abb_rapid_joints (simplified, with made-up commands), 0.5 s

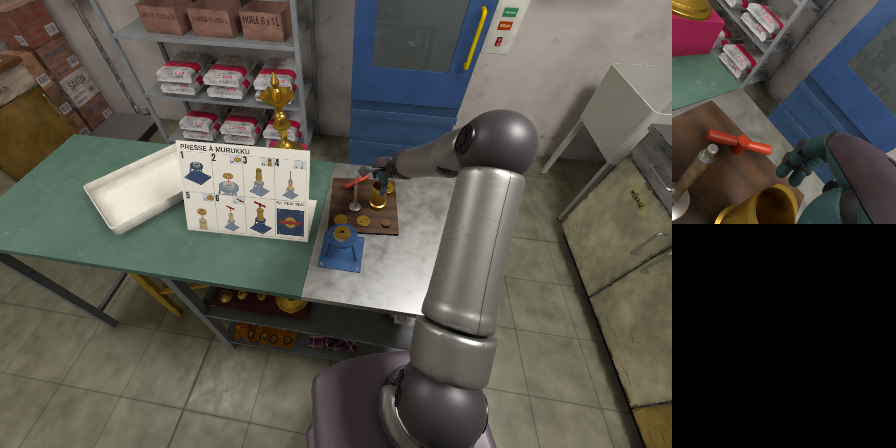R joints 22 53 18 84 -37 4 16, 708 -74 118, 10 -1 -99, 99 5 10, 60, tips 15 10 125, 24 84 125, 6 85 125, -10 40 65, -22 39 59. Torso joints 791. Base. Head -6 52. Camera 18 145 810, 61 -6 -79, -10 -99 0
MoveAbsJ [21.9,53.2,17.8,83.6,-36.5,3.5,16.3], v10, fine, tool0;
g_MoveTo 60.1;
Set_thumb [15.0,9.5,124.6];
Set_index [23.8,84.4,125.3];
Set_middle [6.3,84.9,125.1];
Set_ring [-10.0,40.4,65.2];
Set_little [-21.7,39.0,59.1];
Set_torso [791.3];
Set_base [0.0,0.0,0.0];
Set_head [-6.0,51.9];

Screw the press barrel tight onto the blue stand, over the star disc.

MoveAbsJ [24.7,58.3,23.5,77.8,-37.8,12.5,14.0], v50, fine, tool0;
g_MoveTo 54.9;
Set_thumb [15.1,10.5,124.7];
Set_index [23.7,81.3,125.3];
Set_middle [6.3,81.8,125.2];
Set_ring [-10.5,40.4,65.6];
Set_little [-20.7,39.1,59.7];
Set_base [-0.1,-0.1,0.0];
